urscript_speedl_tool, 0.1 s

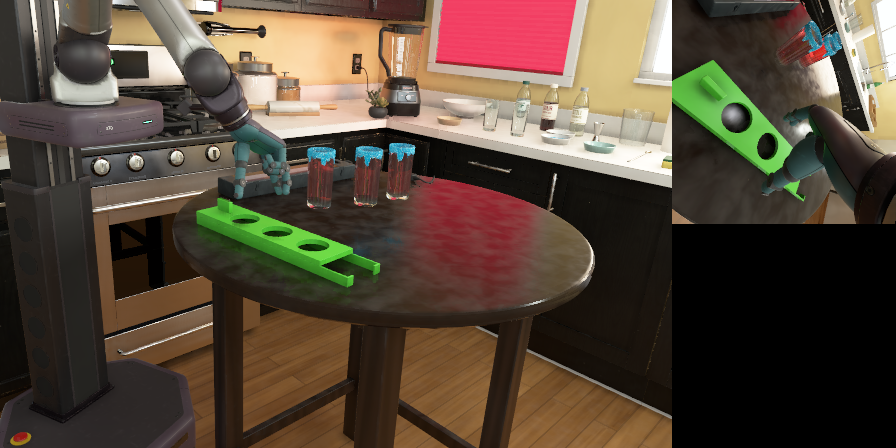R -126 297 1025, 16 95 -27, 60 12 79, 96, tips 15 -12 123, 23 106 124, 6 106 125, -10 40 66, -21 39 60. Base. Camera 1308, 2 33 94, 100 -6 0

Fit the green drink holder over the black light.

speedl(in_tool([-0.017, 0.023, 0.023, -0.13, -0.18, 0.23]), a=5)
rq_move(0)
set_thumb([0.000, 0.000, 0.000])
set_index([0.000, 0.000, 0.000])
set_middle([0.000, 0.000, 0.000])
set_ring([0.000, 0.000, 0.000])
set_little([0.000, 0.000, 0.000])
set_base([0.000, 0.000, 0.00])
